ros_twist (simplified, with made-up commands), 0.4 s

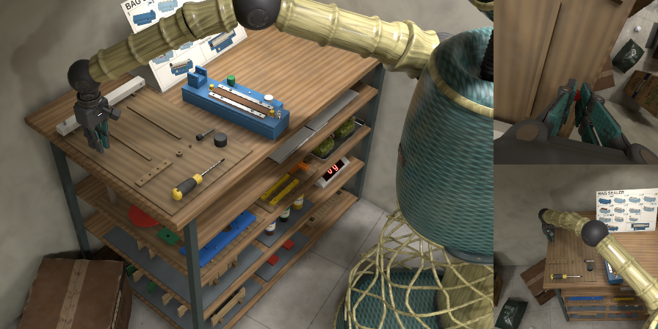R 995 -199 58, 1 0 -100, 59 80 0, 10. Base. Camera 601 1131 1276, -1 -71 -70, -100 1 0

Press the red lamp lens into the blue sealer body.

twist: {linear: {x: -0.168, y: -0.095, z: 0.099}, angular: {x: 0.00, y: 0.00, z: 0.02}}
gripper: {position: 0.006}
cmd_vel: {linear: {x: 0.000, y: 0.000}, angular: {z: 0.000}}
